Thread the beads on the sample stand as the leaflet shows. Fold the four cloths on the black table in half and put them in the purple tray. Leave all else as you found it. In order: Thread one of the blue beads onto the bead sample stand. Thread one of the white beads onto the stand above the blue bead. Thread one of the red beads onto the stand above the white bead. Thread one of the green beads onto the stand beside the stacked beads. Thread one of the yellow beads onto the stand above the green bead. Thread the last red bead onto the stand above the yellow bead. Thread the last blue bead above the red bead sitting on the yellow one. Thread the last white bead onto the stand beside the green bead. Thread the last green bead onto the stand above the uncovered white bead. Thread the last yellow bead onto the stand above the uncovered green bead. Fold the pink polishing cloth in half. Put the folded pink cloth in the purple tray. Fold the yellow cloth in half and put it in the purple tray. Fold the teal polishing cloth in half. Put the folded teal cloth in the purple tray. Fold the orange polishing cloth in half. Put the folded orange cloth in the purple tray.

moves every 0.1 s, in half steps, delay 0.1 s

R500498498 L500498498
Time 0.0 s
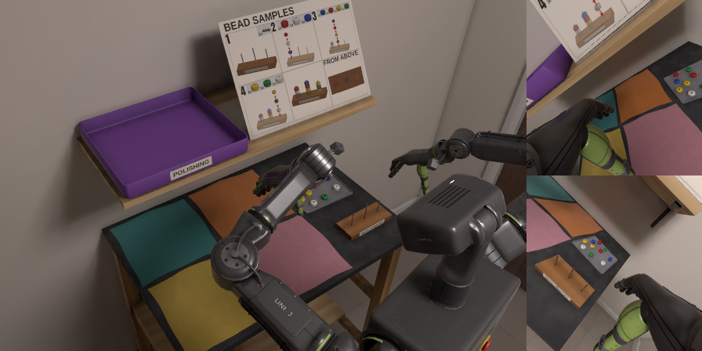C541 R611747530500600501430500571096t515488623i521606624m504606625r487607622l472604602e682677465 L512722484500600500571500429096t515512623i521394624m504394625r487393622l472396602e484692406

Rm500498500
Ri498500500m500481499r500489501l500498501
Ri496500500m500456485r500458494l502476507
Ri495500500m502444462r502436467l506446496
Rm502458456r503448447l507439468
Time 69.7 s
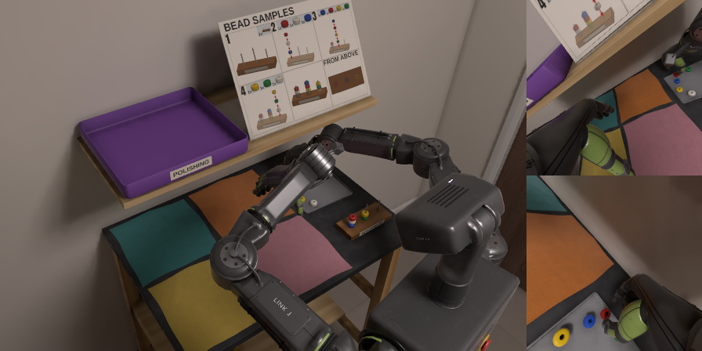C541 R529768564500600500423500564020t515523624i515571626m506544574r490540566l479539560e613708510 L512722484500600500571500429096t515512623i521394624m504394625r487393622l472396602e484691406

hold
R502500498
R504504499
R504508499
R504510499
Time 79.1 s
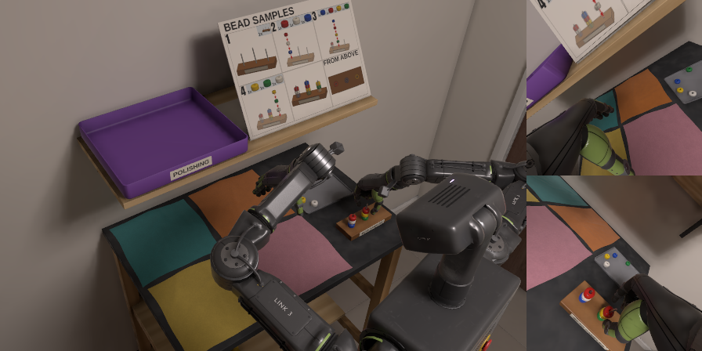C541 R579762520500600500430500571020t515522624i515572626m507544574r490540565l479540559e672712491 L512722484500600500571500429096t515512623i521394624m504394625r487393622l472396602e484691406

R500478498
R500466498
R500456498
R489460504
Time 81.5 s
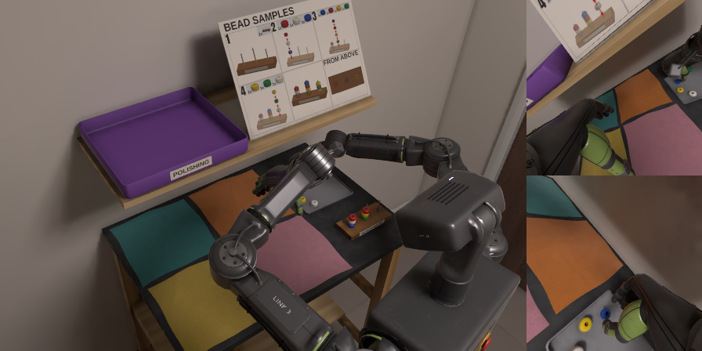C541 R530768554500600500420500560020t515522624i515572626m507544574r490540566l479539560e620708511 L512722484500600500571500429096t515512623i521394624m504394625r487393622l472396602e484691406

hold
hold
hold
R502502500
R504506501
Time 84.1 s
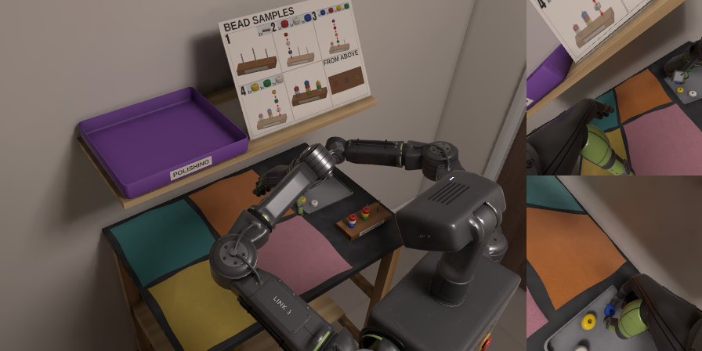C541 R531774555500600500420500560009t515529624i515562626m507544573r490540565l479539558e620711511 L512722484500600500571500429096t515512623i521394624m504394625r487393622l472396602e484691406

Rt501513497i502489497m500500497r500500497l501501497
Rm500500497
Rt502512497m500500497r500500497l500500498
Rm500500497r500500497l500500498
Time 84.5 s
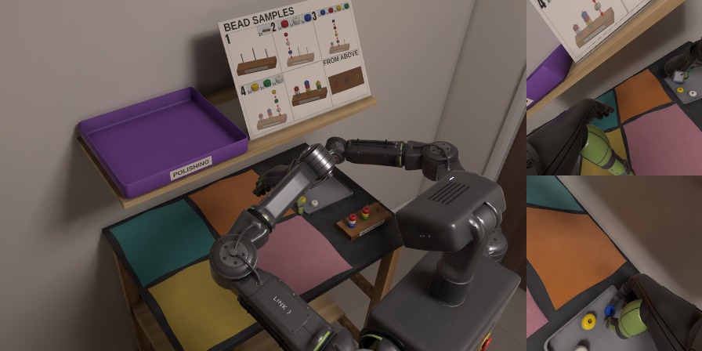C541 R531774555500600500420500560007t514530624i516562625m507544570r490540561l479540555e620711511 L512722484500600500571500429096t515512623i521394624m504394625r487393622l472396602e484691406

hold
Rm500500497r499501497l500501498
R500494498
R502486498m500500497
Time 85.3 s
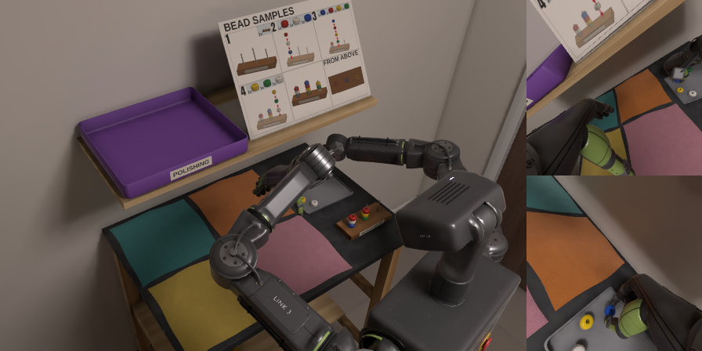C541 R532769554500600500420500560008t515530624i516562626m507545563r490542556l478541551e621709511 L512722484500600500571500429096t515512623i521394624m504394625r487393622l472396602e484691406

R517462484
R526464478500504500500
R536466475500506500500e538482496
R541470469500506500500e546480493
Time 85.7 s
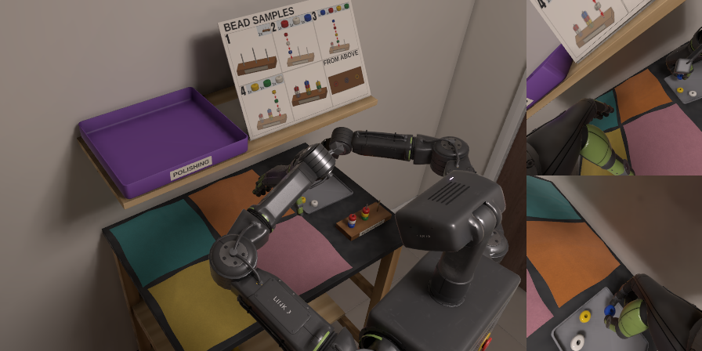C541 R535763551500600500421500562008t515530624i516562626m507545563r490543556l478542551e626707510 L512722484500600500571500429096t515512623i521394624m504394625r487393622l472396602e484691406

R544470465500506500500
R549474462500506498500
R553472461500508498500
R555476458498508498500
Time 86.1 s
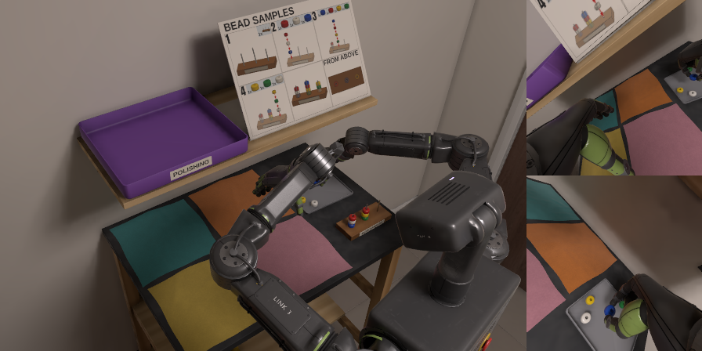C541 R547756543500600501425500566008t515530624i516562626m507545563r490543556l478542551e641703507 L512722484500600500571500429096t515512623i521394624m504394625r487393622l472396602e484691406

R557478456498506500500
R557482456500506500500
R557486458
R555488458500504498500
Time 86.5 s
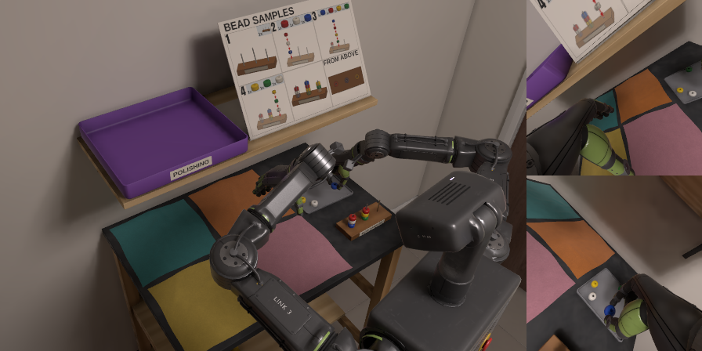C541 R558753535499600500428499570008t515530624i516562626m507545563r490543556l478542551e651704504 L512722484500600500571500429096t515512623i521394624m504394625r487393622l472396602e484691406

R553490461t503511497
R549494462
R546498464
R542502467
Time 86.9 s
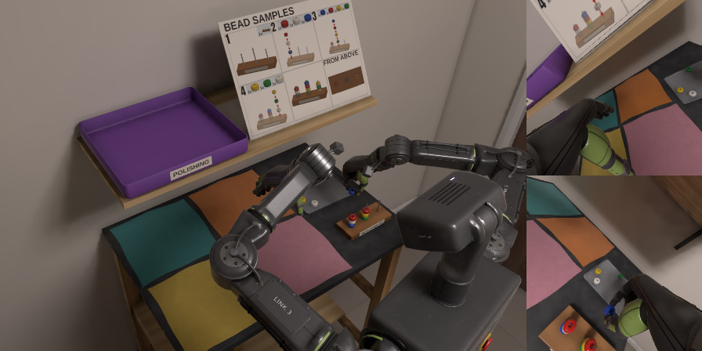C541 R570751527500600501430500571008t515530624i516562626m507545563r490543556l478542551e663707498 L512722484500600500571500429096t515512623i521394624m504394625r487393622l472396602e484691406

R539506470
R530506476
R519502484
R508500490
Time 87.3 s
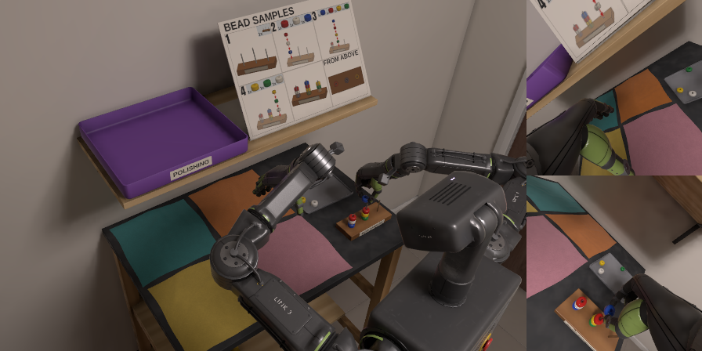C541 R579753521500600500429500571008t516530624i516562626m507545563r490543556l478542551e671710491 L512722484500600500571500429096t515512623i521394624m504394625r487393622l472396602e484691406

hold
hold
hold
R500496498500502500500
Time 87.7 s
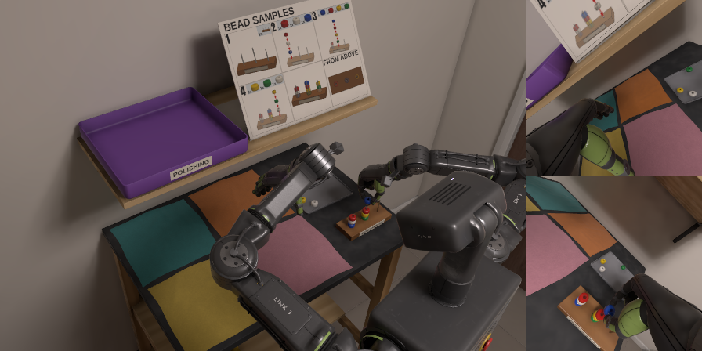C541 R579753520500600500429500571008t516530624i516562626m507545563r490543556l478542551e672710491 L512722484500600500571500429096t515512623i521394624m504394625r487393622l472396602e484691406

hold
hold
hold
R500502500
R500506500
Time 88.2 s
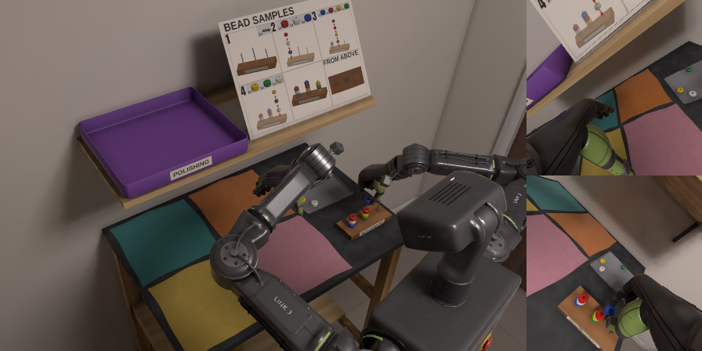C541 R579753520500600500430500571008t516530624i516562626m507545563r490543556l478542551e672710491 L512722484500600500571500429096t515512623i521394624m504394625r487393622l472396602e484691406

R500508500
R502508498
R501508496
R499510496
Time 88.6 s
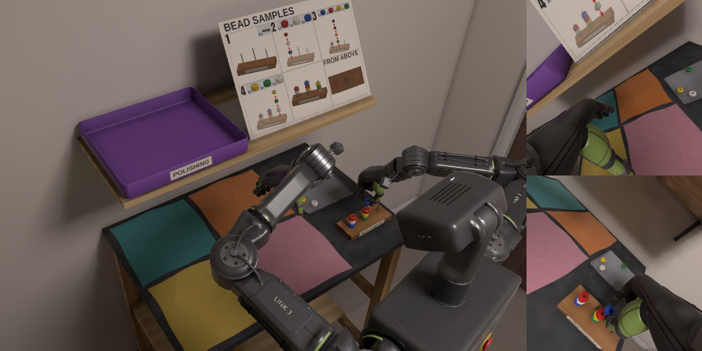C541 R579755520500600500430500571008t516530624i516561625m507545563r490543556l478542551e672710491 L512722484500600500571500429096t515512623i521394624m504394625r487393622l472396602e484691406

R500510498
R500510498
R500510498
R500508498
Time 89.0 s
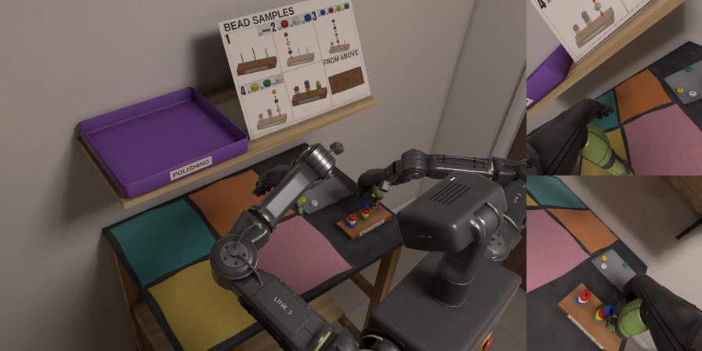C541 R579758520500600500430500571008t516530624i516561625m507545563r490543556l478542551e672711491 L512722484500600500571500429096t515512623i521394624m504394625r487393622l472396602e484691406

hold
hold
hold
Rt500506498i500495498
Rt499500500i500499500
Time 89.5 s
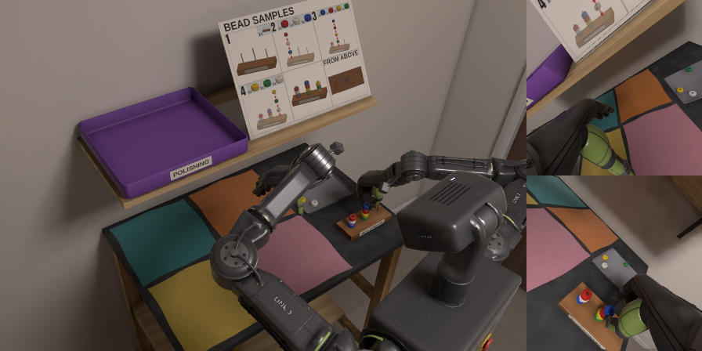C541 R579759520500600500430500571008t516530624i516561625m507545563r490543556l478542551e672711491 L512722484500600500571500429096t515512623i521394624m504394625r487393622l472396602e484691406

Rt500498500i500502500
Rt500496500i500504500
Rt501493500i500509500m500500502r500499502l500499501
Rt500494500m500500504r500497503l501497503
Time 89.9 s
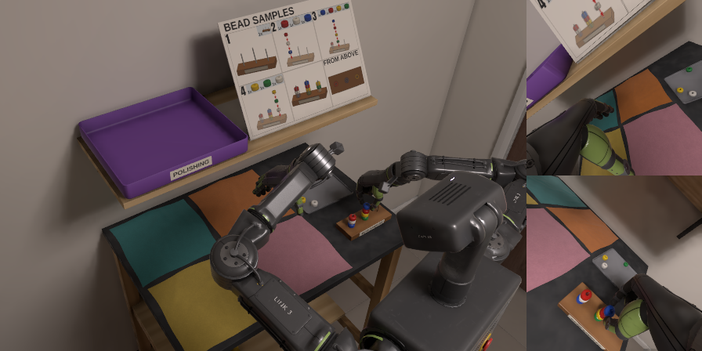C541 R579759521500600500430500571012t515527625i516563625m507545563r490543556l478542551e672711491 L512722484500600500571500429096t515512623i521394624m504394625r487393622l472396602e484691406

Rt500497500m500498507r500498506l501498505
Rt499500500i499501500m499498508r500499504
Rm499499507r500500503l500500502
Rr500500502l500500503
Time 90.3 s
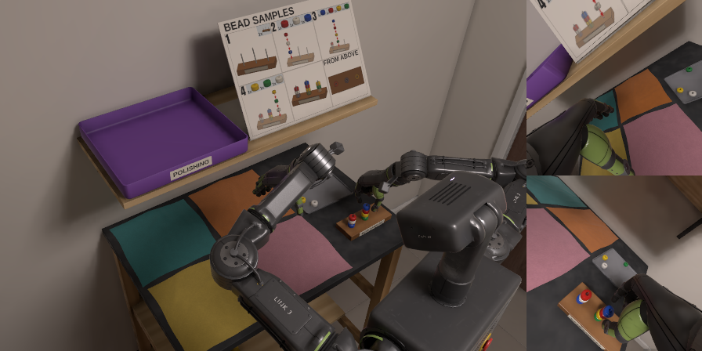C541 R579759521500600500430500571020t515522625i515571626m507543570r490540561l479539555e672711491 L512722484500600500571500429096t515512623i521394624m504394625r487393622l472396602e484691406

Rr500500502
Rr500500502l500500503
Rr500500502
Rr500500502
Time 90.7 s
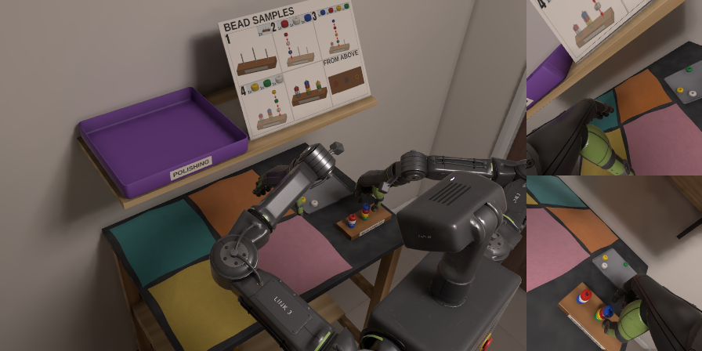C541 R579759521500600500430500571020t515522625i515571626m506543573r490540565l478539559e672711491 L512722484500600500571500429096t515512623i521394624m504394625r487393622l472396602e484691406

Rr500500502
R500490498
R499478496
R496472499500498500500
R492472502500496500500
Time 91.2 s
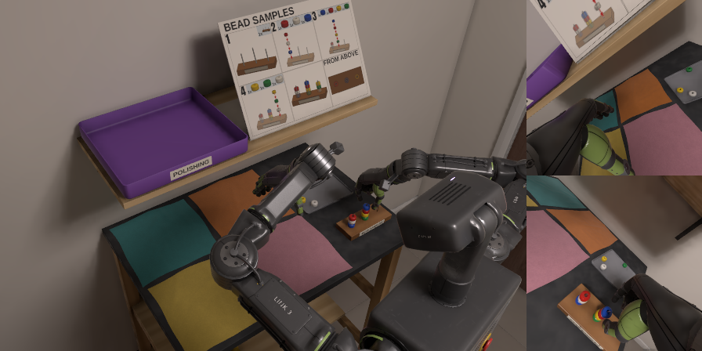C541 R579756520500600500430500571020t515522625i515571626m506543573r490540566l478539559e672711491 L512722484500600500571500429096t515512623i521394624m504394625r487393622l472396602e484691406

R474476511500490500500
R447484523500482500500
R436492527500476500500e450480534
R444496523500474500500e455482529
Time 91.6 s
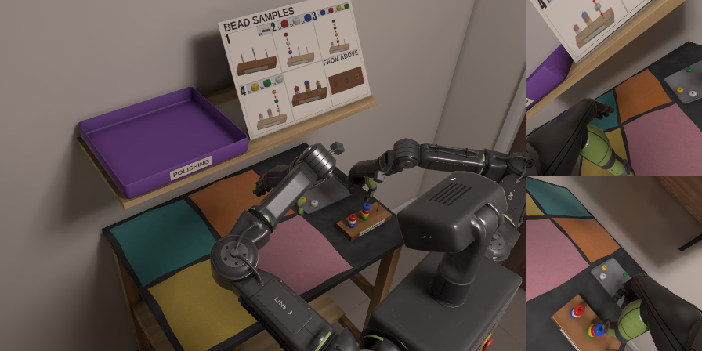C541 R571752524500600500423501564020t515522625i515571626m506543573r490540566l478539559e666709495 L512722484500600500571500429096t515512623i521394624m504394625r487393622l472396602e484691406

R453496520502474502500e464486522
R461502518500474502500
R463502518500476502500
R462504516500476502500
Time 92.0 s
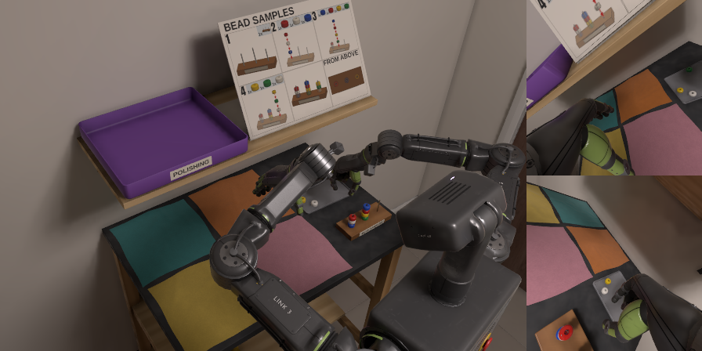C541 R560753530500600500411500545020t515522625i515571626m506543573r490540566l478539559e655705502 L512722484500600500571500429096t515512623i521394624m504394625r487393622l472396602e484691406

R462508516502474502500
R462510516502474500500
R466512513500472500500
R468514513500472502500
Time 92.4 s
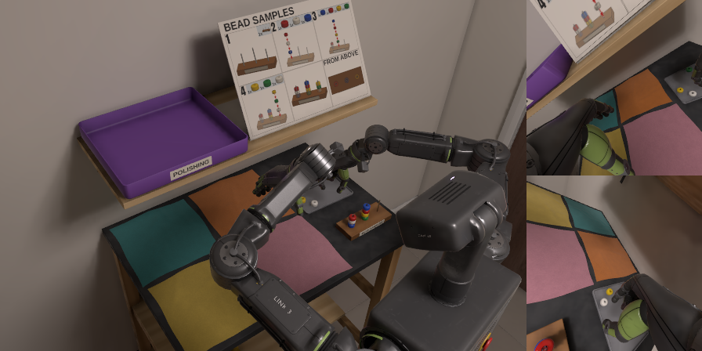C541 R552755534500600500404500528020t515522625i515571626m506543573r490540566l478539559e649705505 L512722484500600500571500429096t515512623i521394624m504394625r487393622l472396602e484691406

R472518512500472502500
R473518509500472500500
R477522509502472500500
R481526506502470502500e463512509
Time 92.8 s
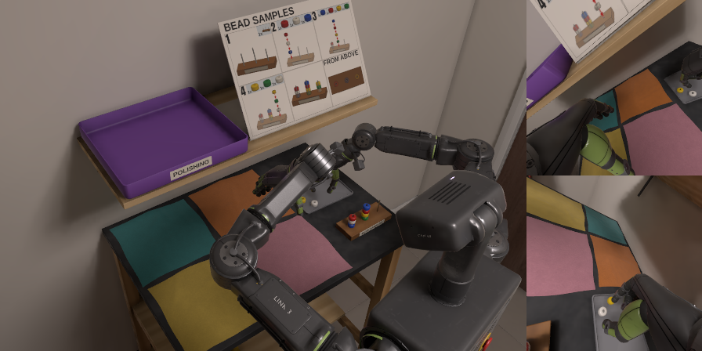C541 R546760537500600500400500507020t515522625i515571626m506543573r490540566l478539559e640707508 L512722484500600500571500429096t515512623i521394624m504394625r487393622l472396602e484691406

R485526505500470502500e467510507
R489526504500472500500
R492522502500478500500
R496516499500484500500
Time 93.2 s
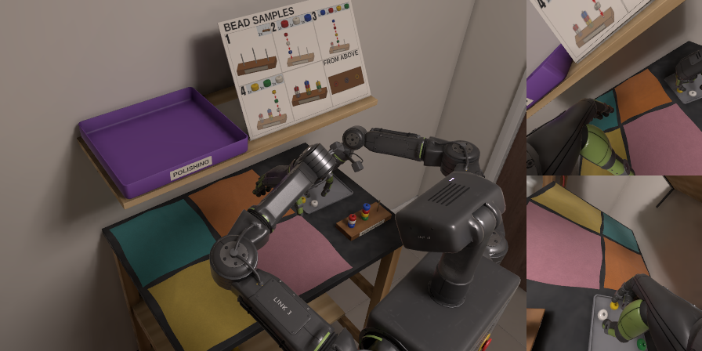C541 R543766539500600500401500485020t515522625i515571626m506543573r490540566l478539559e632710510 L512722484500600500571500429096t515512623i521394624m504394625r487393622l472396602e484691406

R498508498502490500500
hold
R499498496
hold
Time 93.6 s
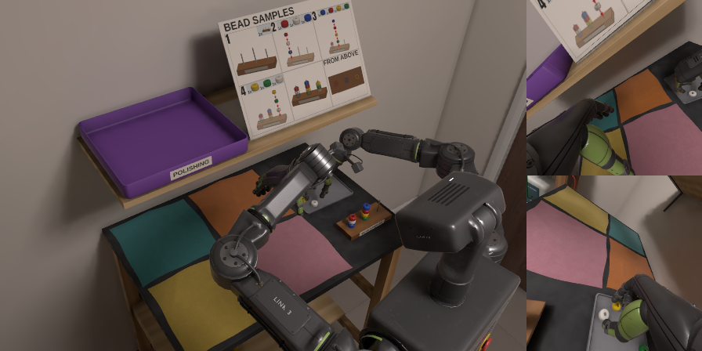C541 R542768539500600500402500479020t515522625i515571626m506543573r490540566l478539559e630711510 L512722484500600500571500429096t515512623i521394624m504394625r487393622l472396602e484691406

hold
hold
R502500500
R504504499
R504510497
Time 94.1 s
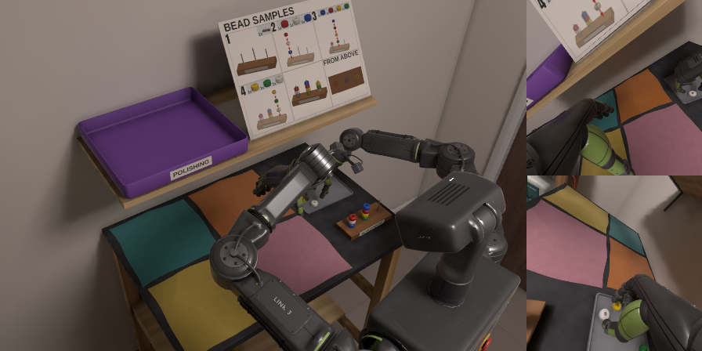C541 R543769539500600500402500480020t515522625i515571626m506543573r490540566l478539559e630711510 L512722484500600500571500429096t515512623i521394624m504394625r487393622l472396602e484691406

R504512497
R502514498
R500512498
R500510498
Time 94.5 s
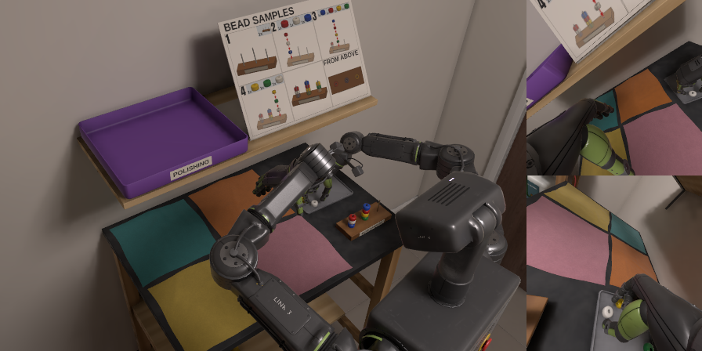C541 R543772539500600500402500480020t515522625i515571626m506543573r490540566l478539559e630713510 L512722484500600500571500429096t515512623i521394624m504394625r487393622l472396602e484691406

R500508498
R499504496
R499502496
hold
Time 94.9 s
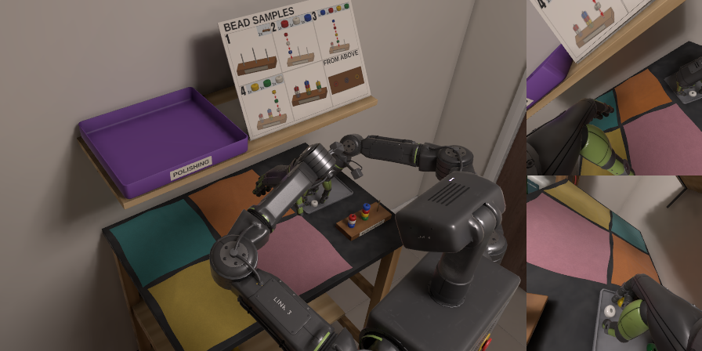C541 R543774539500600500402500480020t515522625i515571626m506543573r490540566l478539559e630714510 L512722484500600500571500429096t515512623i521394624m504394625r487393622l472396602e484691406

hold
Rt500506500i500494500
hold
Ri500494500
Rt500505500i500493500
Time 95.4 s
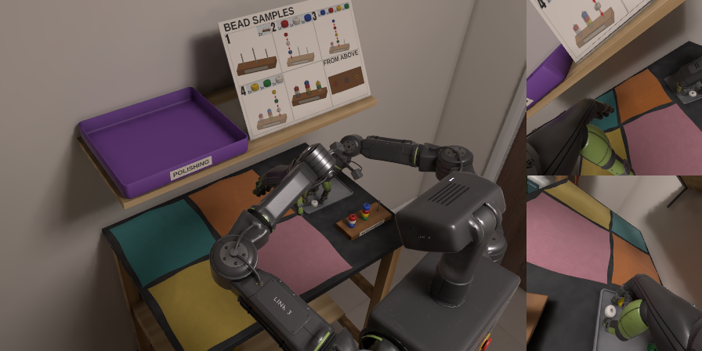C541 R543774539500600500402500480014t515526625i515567626m506543573r490540566l478539559e630714510 L512722484500600500571500429096t515512623i521394624m504394625r487393622l472396602e484691406

Rt500504500i501494500m500500501
Rt500505500i501493500
Rt500503499i501495499
Rt501508498i501491497m500500498r500500498l501500499
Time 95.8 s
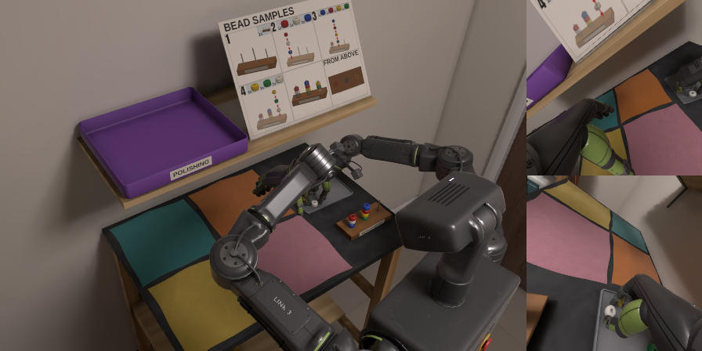C541 R543774539500600500402500480009t515529625i516563626m506543574r490540566l478539559e630714510 L512722484500600500571500429096t515512623i521394624m504394625r487393622l472396602e484691406

Rt501512496i502488495m500500497r500500497l501501497
Rt501513496m500500497
Rt501514496i502488496m500500497r500500497
Rm500500497r500500497l500500498
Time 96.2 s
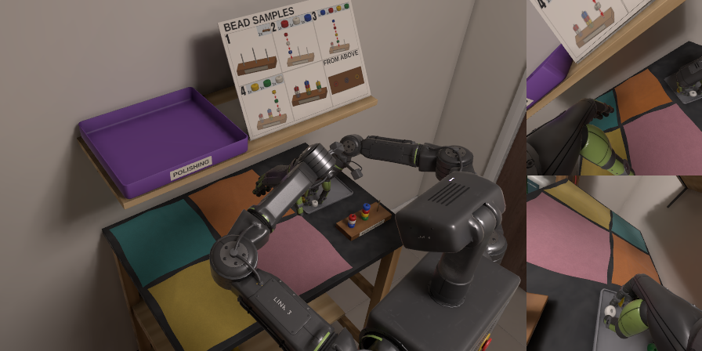C541 R543774539500600500402500480007t515530624i516561625m506543572r490540563l479540557e630714510 L512722484500600500571500429096t515512623i521394624m504394625r487393622l472396602e484691406

Rm500500497l500500498
Ri501487496m500500497r500500497l500500498
Rm500500497l500501498
Rm500500497r500501497l500501498
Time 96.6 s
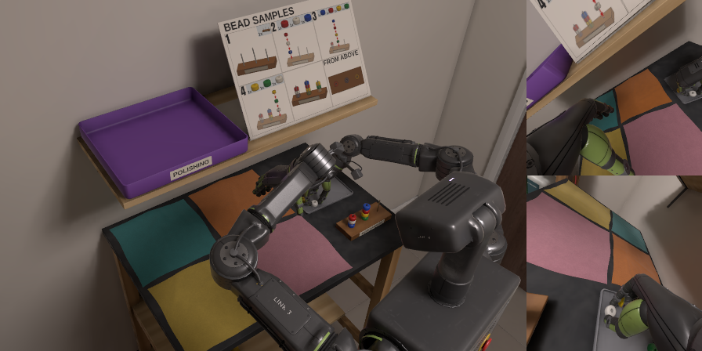C541 R543774539500600500402500480007t515530624i516561626m506544568r490540560l479540554e630714510 L512722484500600500571500429096t515512623i521394624m504394625r487393622l472396602e484691406

hold
R502494498m500500497r500501498l500501498
R502486498
R502478498
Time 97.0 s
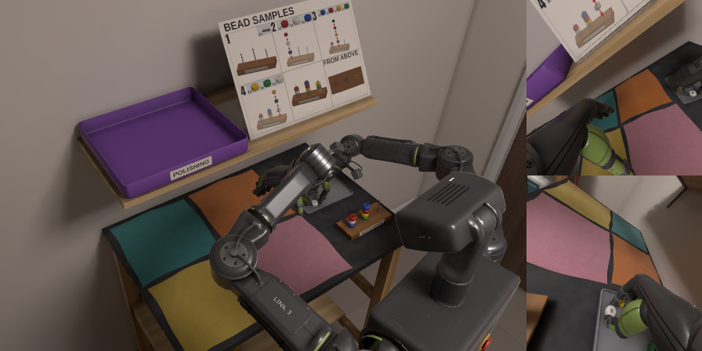C541 R543774539500600500402500480007t515530624i515561626m506544565r490541557l478542552e630714510 L512722484500600500571500429096t515512623i521394624m504394625r487393622l472396602e484691406

R501470496m500501499r499501499
R503466495500502500500
R509466496500506500500
R516468499500510500500
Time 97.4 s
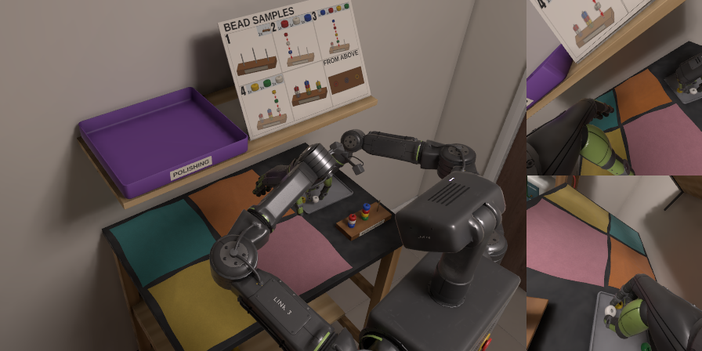C541 R544769539500600500402500480008t515530624i515561626m506544563r490542556l478542551e631712510 L512722484500600500571500429096t515512623i521394624m504394625r487393622l472396602e484691406

R522472500500516500500
R529474500500522500500
R535476501500526500500e541482490
R539476502500528500500
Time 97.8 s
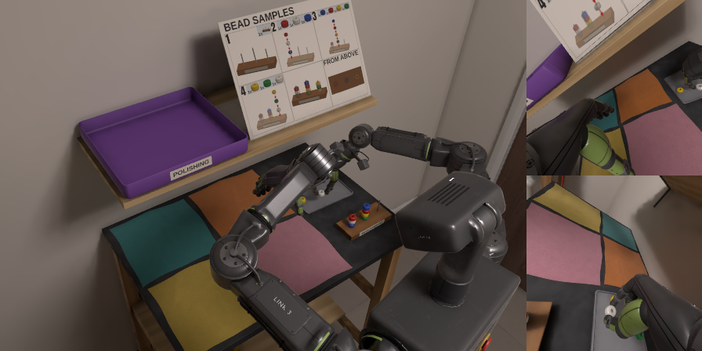C541 R548763539500600500400500492008t515530624i515561626m506545563r490542556l478542551e638710509 L512722484500600500571500429096t515512623i521394624m504394625r487393622l472396602e484691406

R541478502500530500500
R545482499500532498500
R547482499500534500500
R549484498500536500500
